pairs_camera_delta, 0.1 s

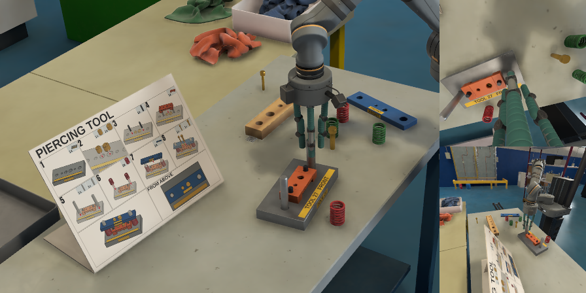R 223 -2 1756, 9 83 55, 11 -56 82, 36. Base. Camera 1081, -8 -83 -55

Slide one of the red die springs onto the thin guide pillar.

position x=-2 y=-16 z=-10 | base forward=+0 left=+0 turn_left=+0.0
